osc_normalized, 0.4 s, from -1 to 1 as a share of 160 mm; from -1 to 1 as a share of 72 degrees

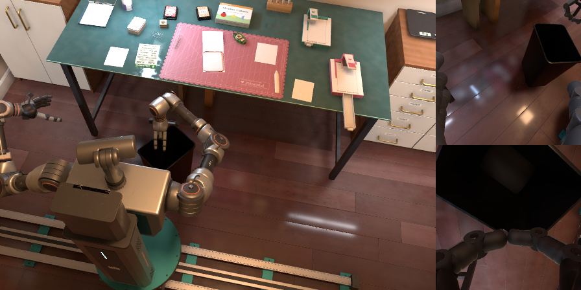R 545 -8 495, 0 0 -100, -99 -10 0, 0, tips 0 -10 129, 23 92 138, 0 7 131, -23 85 141. L 466 496 674, 54 -65 -53, -72 -69 11, 126, tips 0 76 145, 23 -74 147, 0 -74 147, -23 -74 147. Base. Camera -468 -395 2140, 52 5 -85, 17 -98 5

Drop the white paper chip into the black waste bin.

[0.002, 0.003, -0.227, 0.000, 0.000, 0.000, 1.00, 0.000, 0.000, 0.000, 0.000, 0.000, 0.000, 0.000, 0.000, 0.000, 0.000, 0.000, 0.000, 0.000, 0.000, -0.223, 0.000, 0.000, 0.000, -1.00, 0.000, 0.000, 0.000, 0.000, 0.000, 0.000, 0.000, 0.000, 0.000, 0.000, 0.000, 0.000, 0.000, 0.000, 0.000]
